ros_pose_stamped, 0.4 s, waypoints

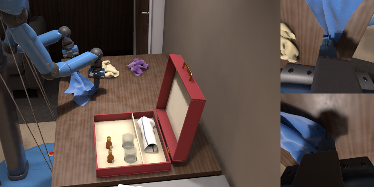R 429 77 41, -3 1 -100, 99 -17 -3, 1. L 298 227 122, 20 -4 -98, -98 1 -20, 2. Base. Camera 431 -1816 1172, 12 84 -53, 99 -13 1
right_pose: {position: {x: 0.4292, y: 0.0767, z: 0.0413}, orientation: {x: -0.764, y: -0.645, z: 0.007, w: 0.015}}
right_gripper: {position: 0.0014}
left_pose: {position: {x: 0.2980, y: 0.2268, z: 0.1221}, orientation: {x: -0.700, y: 0.707, z: -0.084, w: 0.059}}
left_gripper: {position: 0.0017}
base: {forward: 0.0000, left: 0.0000, turn_left: 0.000}

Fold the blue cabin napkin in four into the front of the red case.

right_pose: {position: {x: 0.4308, y: 0.0748, z: 0.0491}, orientation: {x: -0.764, y: -0.645, z: 0.009, w: 0.014}}
right_gripper: {position: 0.0000}
left_pose: {position: {x: 0.2982, y: 0.2267, z: 0.1221}, orientation: {x: -0.700, y: 0.707, z: -0.084, w: 0.058}}
left_gripper: {position: 0.0000}
base: {forward: 0.0001, left: -0.0001, turn_left: 0.000}
